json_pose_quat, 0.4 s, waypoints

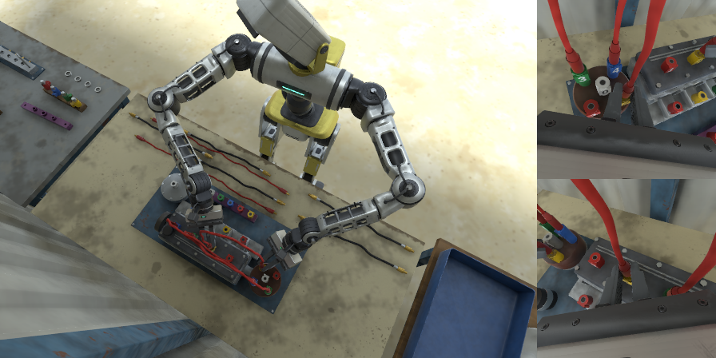R 616 -55 143, 64 42 -65, 55 -84 0, 14. L 598 133 134, 63 -42 -66, -56 -83 -1, 14. Base. Camera 716 200 1176, -35 -16 -92, -43 90 1
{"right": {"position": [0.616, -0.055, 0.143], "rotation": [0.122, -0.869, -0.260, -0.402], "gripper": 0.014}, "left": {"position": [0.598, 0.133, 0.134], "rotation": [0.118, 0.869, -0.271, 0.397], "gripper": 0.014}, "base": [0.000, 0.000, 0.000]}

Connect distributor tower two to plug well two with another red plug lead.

{"right": {"position": [0.616, -0.056, 0.129], "rotation": [0.116, -0.877, -0.260, -0.388], "gripper": 0.000}, "left": {"position": [0.599, 0.136, 0.119], "rotation": [0.116, 0.875, -0.267, 0.387], "gripper": 0.000}}
